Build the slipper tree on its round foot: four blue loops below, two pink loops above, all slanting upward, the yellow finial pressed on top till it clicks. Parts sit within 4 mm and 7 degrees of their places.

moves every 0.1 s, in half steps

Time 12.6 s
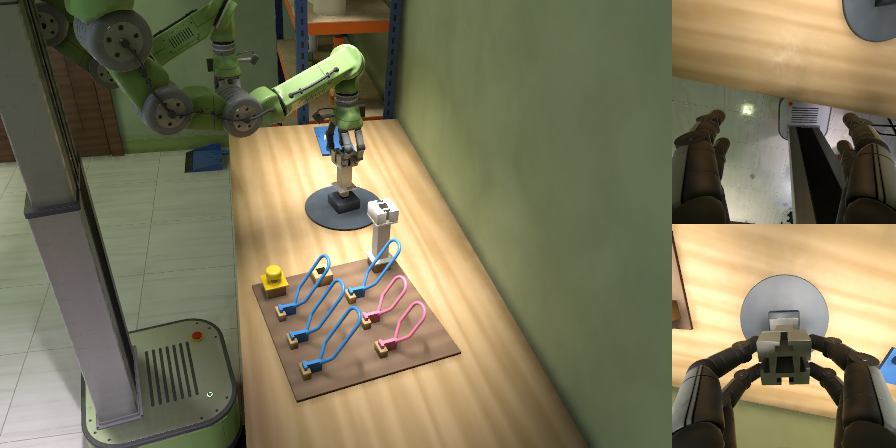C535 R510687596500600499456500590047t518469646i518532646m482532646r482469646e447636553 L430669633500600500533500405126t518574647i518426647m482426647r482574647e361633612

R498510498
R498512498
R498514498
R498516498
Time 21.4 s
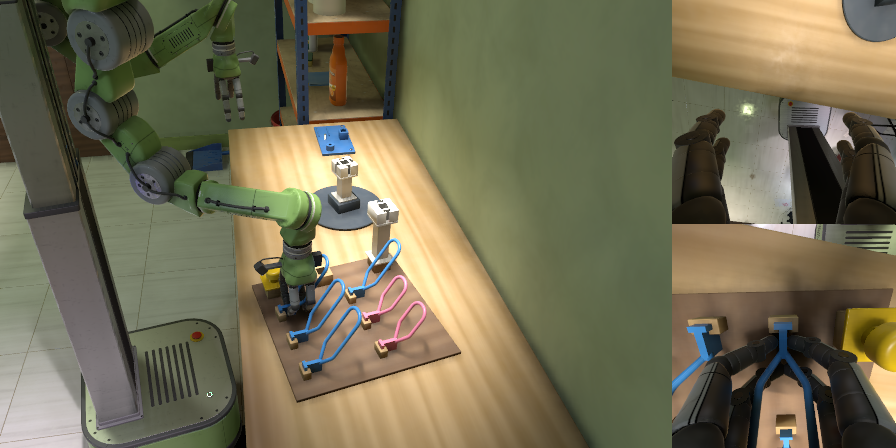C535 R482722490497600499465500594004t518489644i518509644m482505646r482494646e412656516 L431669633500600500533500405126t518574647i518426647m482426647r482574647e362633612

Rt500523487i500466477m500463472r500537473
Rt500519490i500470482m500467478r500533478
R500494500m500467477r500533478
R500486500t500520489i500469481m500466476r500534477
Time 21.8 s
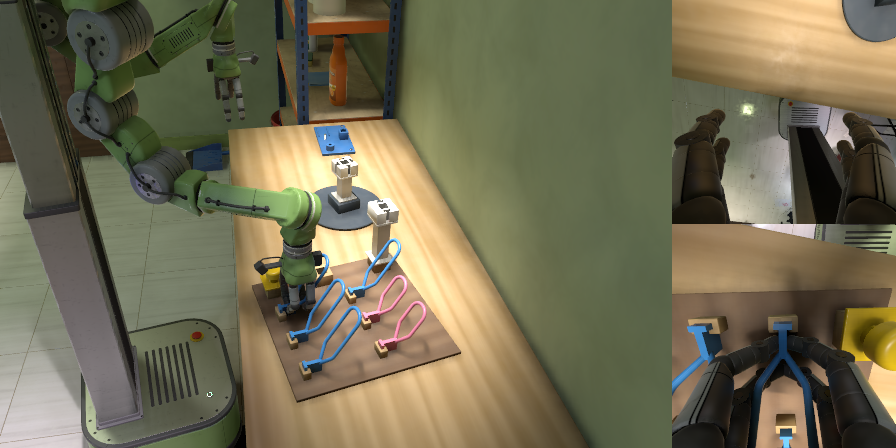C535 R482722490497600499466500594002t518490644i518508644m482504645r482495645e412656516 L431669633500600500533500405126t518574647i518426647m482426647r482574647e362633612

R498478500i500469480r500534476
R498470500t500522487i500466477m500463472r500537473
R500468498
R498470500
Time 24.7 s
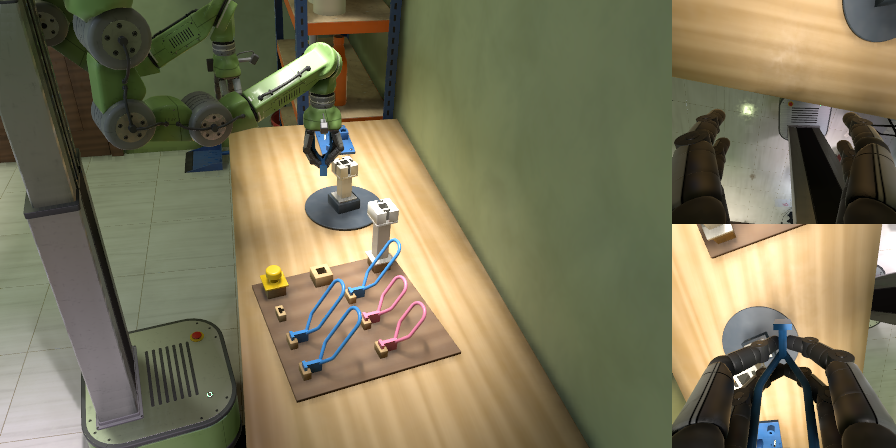C535 R496682583500600495401499487001t518490644i518508644m482504645r482495645e434635543 L431669633500600500533500405126t518574647i518426647m482426647r482574647e361634612

R529492613504456498500
R529496603504460498500
R524502581504468498500
R520506557504476498500
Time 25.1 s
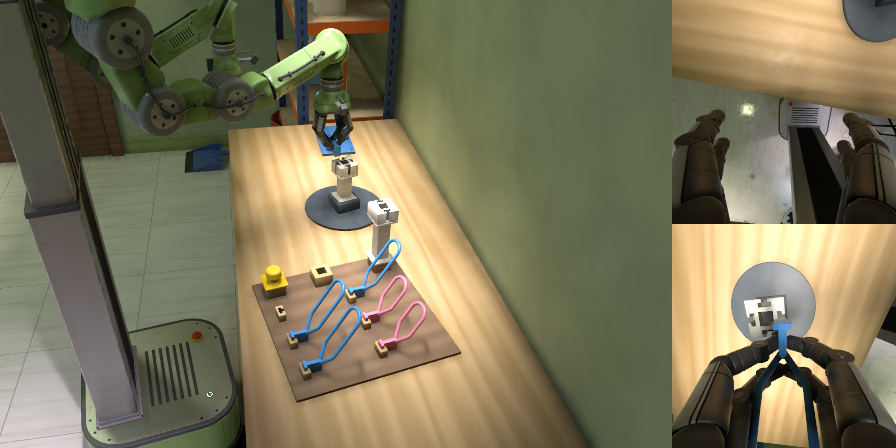C535 R502681604501600495409499460001t518490644i518508644m482504645r482495645e443628557 L431669633500600500533500405126t518574647i518426647m482426647r482574647e361634612

R511512530502486498500
R504514510
R502514498
R500512496
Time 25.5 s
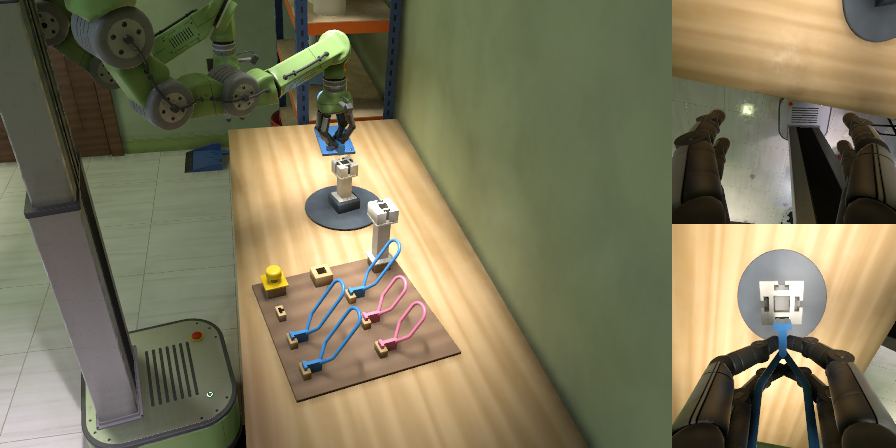C535 R504684609501600495411499454001t518490644i518508644m482504645r482495645e445628560 L430669633500600500533500405126t518574647i518426647m482426647r482574647e361633612

R500508496
hold
hold
hold
hold
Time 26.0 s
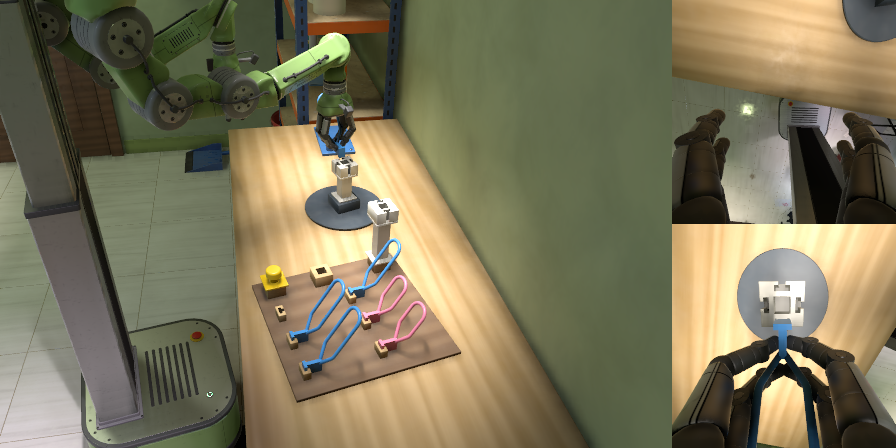C535 R504685608502600496411500454001t518490644i518508644m482504645r482495645e445628560 L430669633500600500533500405126t518574647i518426647m482426647r482574647e361633612

hold
hold
R498498496
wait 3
R500500500
R500500502502500500500
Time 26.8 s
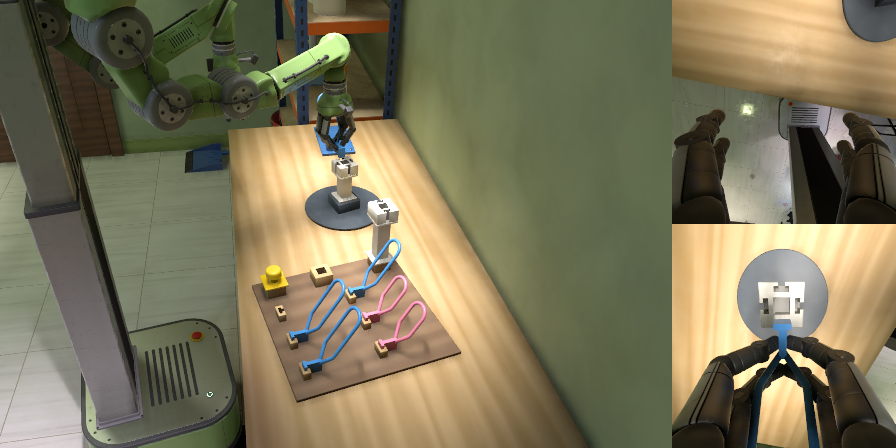C535 R504686608502600496411500454001t518490644i518508644m482504645r482495645e445629560 L430669633500600500533500405126t518574647i518426647m482426647r482574647e361633612

R498500502
R498502498
hold
hold
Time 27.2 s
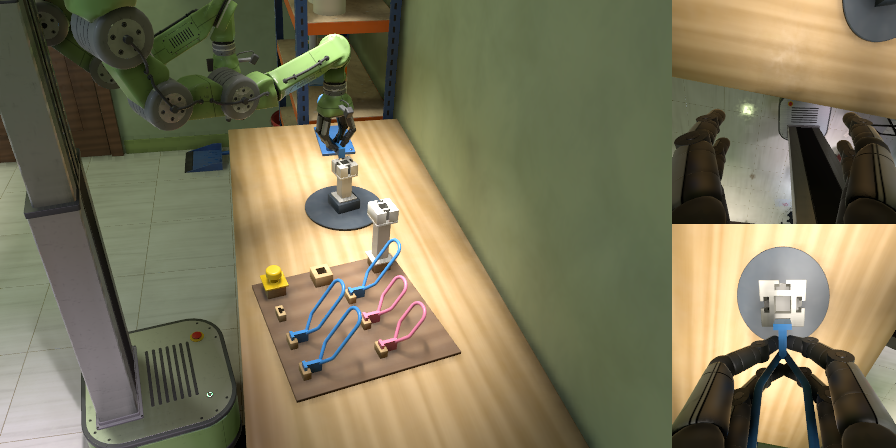C535 R504686609502600497411500454001t518490644i518508644m482504645r482495645e445629560 L430669633500600500533500405126t518574647i518426647m482426647r482574647e361633612

hold
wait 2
R498502500
R498508500
R498512498
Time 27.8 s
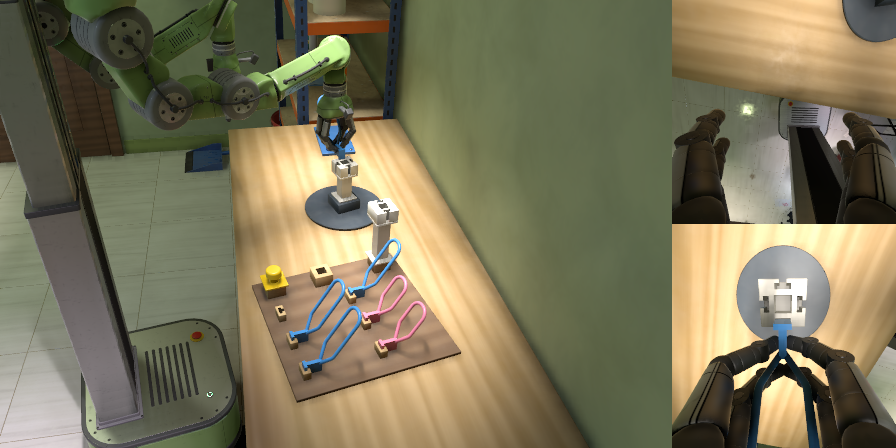C535 R504687609502600497411500454001t518490644i518508644m482504645r482495645e445629560 L430669633500600500533500405126t518574647i518426647m482426647r482574647e361633612

R498514498
R498518498
R498520498
R498520498500500500500
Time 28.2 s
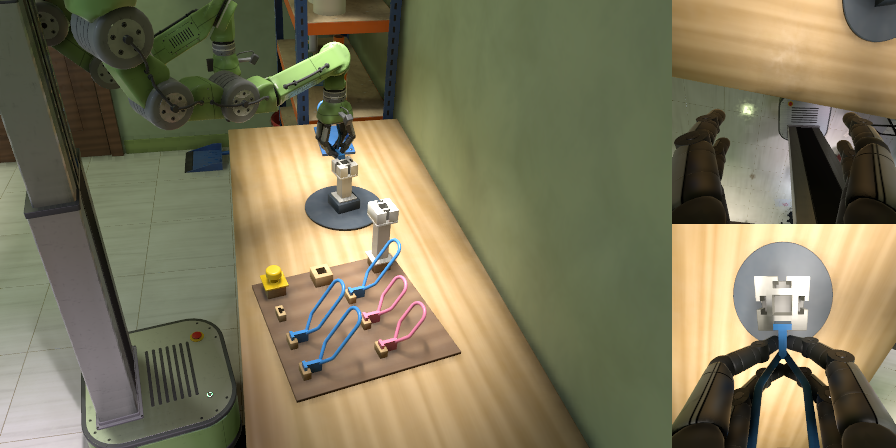C535 R504691609502600497411500454001t519490644i518508644m482504645r482495645e445631560 L430669633500600500533500405126t518574647i518426647m482426647r482574647e361633612

R500516498
R498514498
R498508498
R498504498
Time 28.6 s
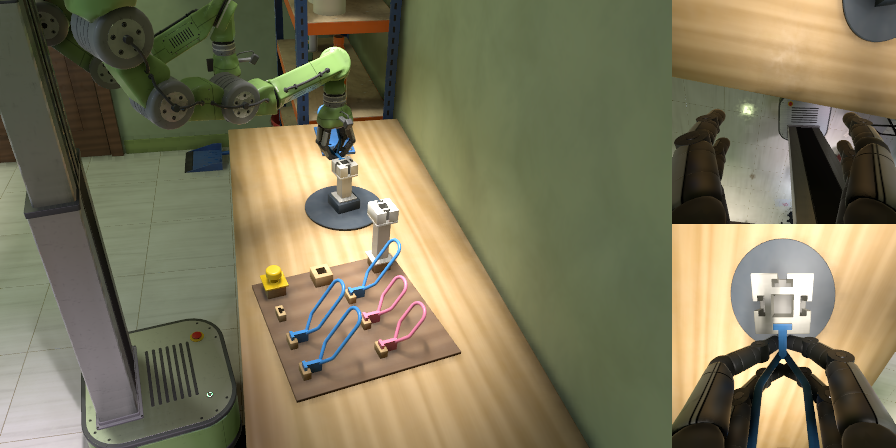C535 R504694609501600496411500454001t519490644i518508644m482504645r482495645e445632560 L430669633500600500533500405126t518574647i518426647m482426647r482574647e361633612

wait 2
Rt500517491i500473484m500471481r500529481
Rt500506497i500490496m500489495r500511495
R498492498t500499500i500501500m500501500r500499500
R498488498t500499500
R498478498t500499500i500501500m500501500r500499500
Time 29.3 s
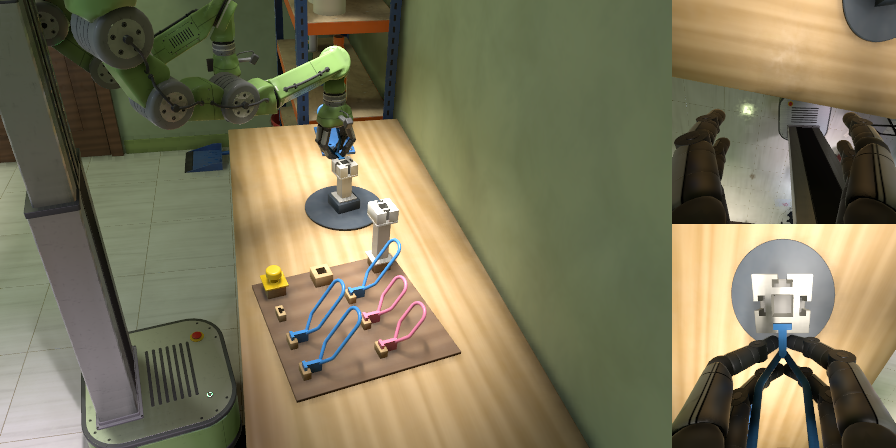C535 R504693609502600497411500454006t519488644i518510645m482506646r482493646e445631560 L430669633500600500533500405126t518574647i518426647m482426647r482574647e361633612

R498470498t500498500i500501500m500501500r500499500
R500458500t500494500i500506500m500507500r500493500e504474504 Le502502500
R498450498t500486501i500515501m500517500r500484500
R500438498t500481502i500519502m500522501r500479501
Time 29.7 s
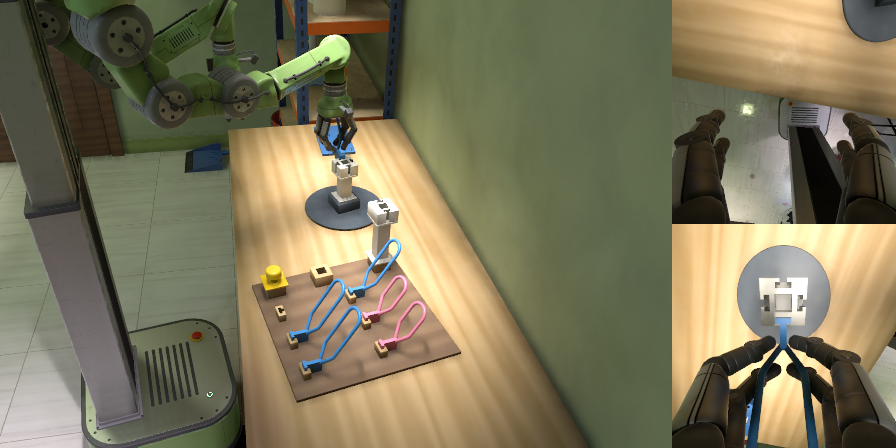C535 R504685609502600497411500454019t518481645i518516645m482513646r482486646e445627560 L430669633500600500533500405126t518574647i518426647m482426647r482574647e361634612

R498438492500502502500t500480502i500520502m500523501r500478501
R493458468500514500500t500483501i500517501m500519500r500481500
R488488436498526500500t500504500i500499500m500499500r500501500
R483512406498540502500t500507500m500499500r500501500
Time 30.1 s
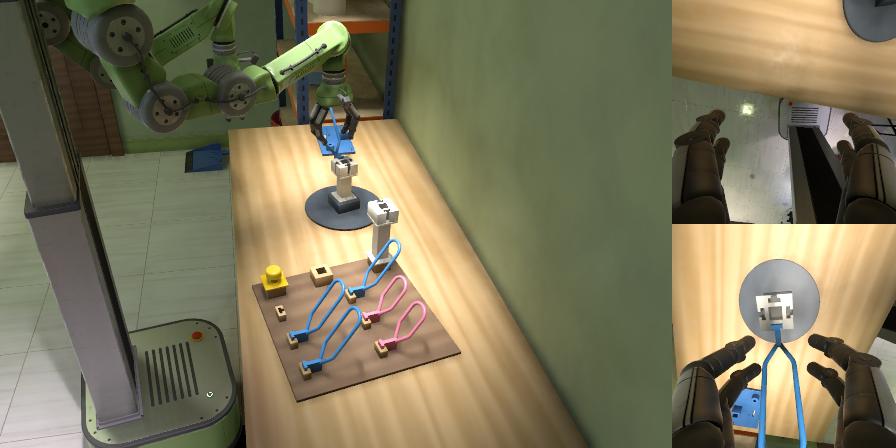C535 R503677603502600497407500462057t519462647i518535647m482535647r482464647e443627556 L430669633500600500533500405126t518574647i518426647m482426647r482574647e361634612

R485522388500548502500t500511500i500495500m500500499r500500499
R486528378500552502500i500496500m500504500r500496500
R488528376498554500500t500505499i500491498m500489498r500511498
R492528378498556500500t500501500i500498500m500498500r500502500
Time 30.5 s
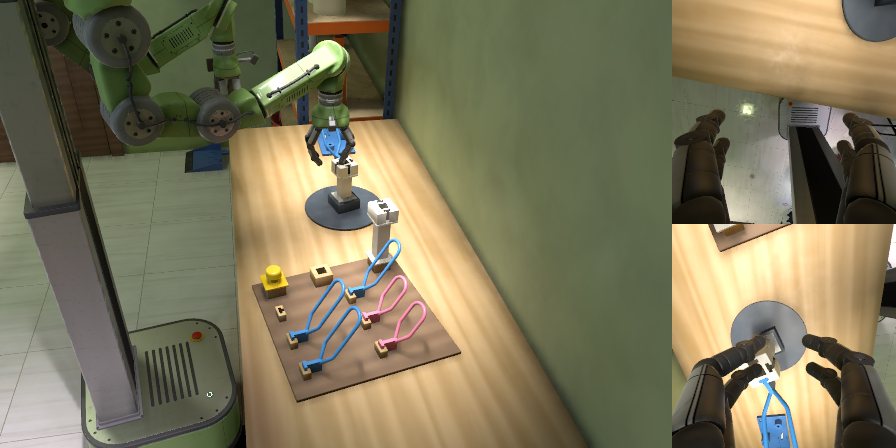C535 R500682579500600497400500497038t519473646i518527647m482532646r482467646e435635542 L430669633500600500533500405126t518574647i518426647m482426647r482574647e361634612

R496528378498556502500m500495500r500505500
R498528378498554502500r500502501
R500528378498554502500
R504530378498554500500r500502500
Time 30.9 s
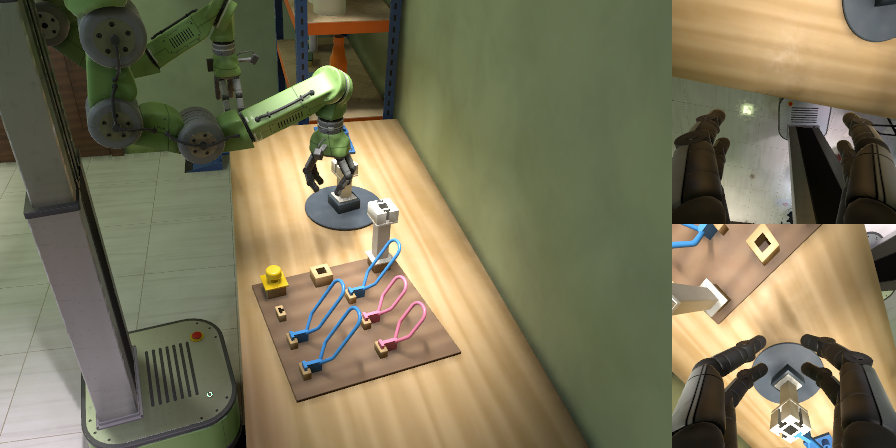C535 R500688555498600497407499536038t519473647i518527647m482528646r482472647e430641531 L430669633500600500533500405126t518574647i518426647m482426647r482574647e362634612

R506532378498554500500
R508534380498554500500
R511536382500552500500
R513540384498550500500
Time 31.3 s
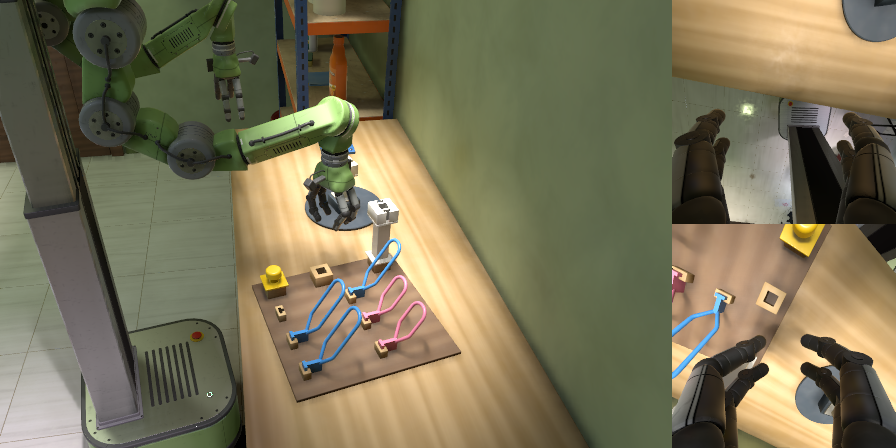C535 R502695530497600499427499568038t518473647i518527647m482527646r482473646e428646523 L430669633500600500533500405126t518574647i518426647m482426647r482574647e362634612

R515542388498550500500
R519548391498548498500
R523552401498544498500
R524556421498534498500
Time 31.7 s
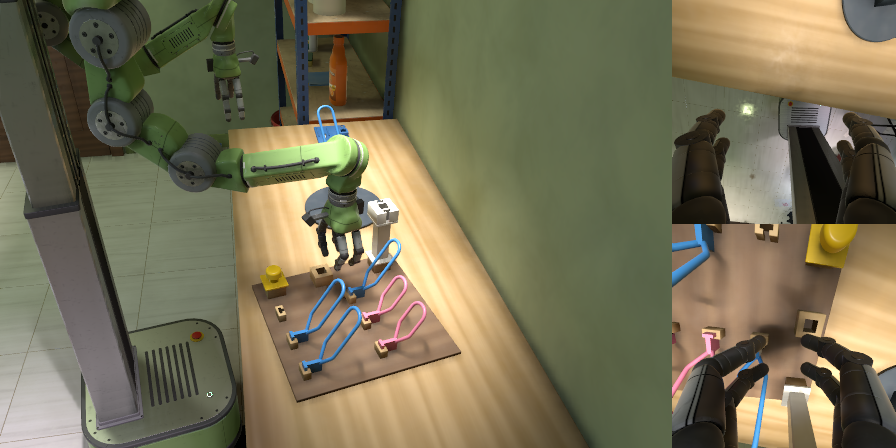C535 R506705507497600499454499589038t519473647i518527647m482527646r482473646e432649517 L431669633500600500533500405126t518574647i518426647m482426647r482574647e362634612

R522552445498524498500
R517542471498514498500
R512528490
R506514500500502498500
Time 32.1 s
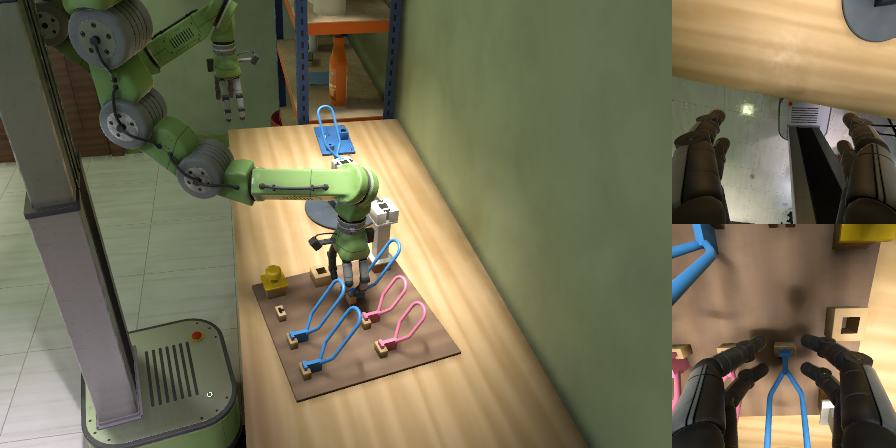C535 R510714499496600499466499594038t519473647i518527647m482527646r482473646e436650514 L431669632500600500533500405126t518574647i518426647m482426647r482574647e361634612

hold
hold
hold
hold
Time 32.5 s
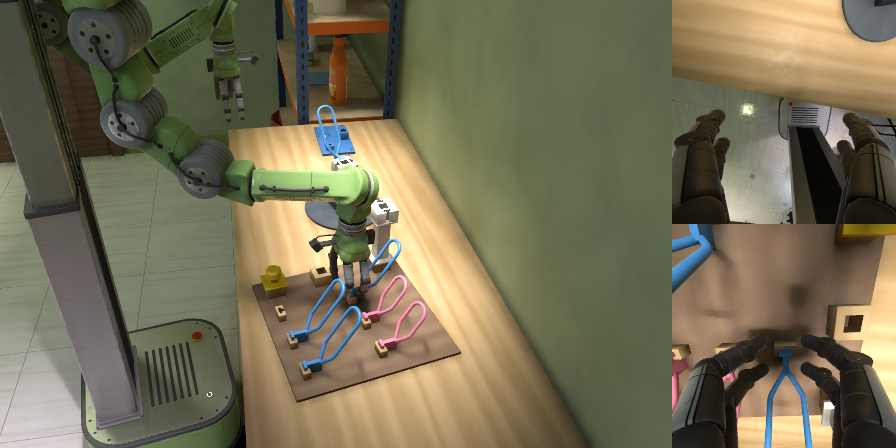C535 R510715499497600499466500594038t518473647i518527647m482527646r482473646e436650514 L430669633500600500533500405126t518574647i518426647m482426647r482574647e361634612

hold
R498500504
hold
R498498502
hold
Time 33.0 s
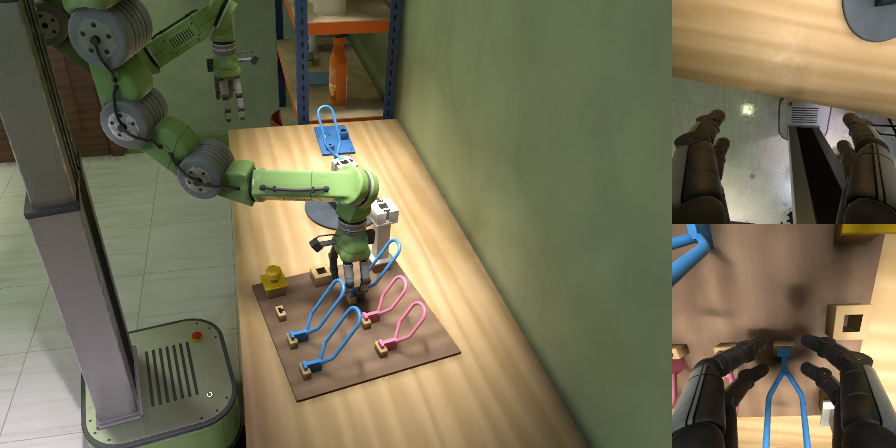C535 R510715500497600499466500594038t519473647i518527647m482527646r482473646e436650514 L431669633500600500533500405126t518574647i518426647m482426647r482574647e361634612

hold
R504502502498500500500
R510506506498500502500
R518512509
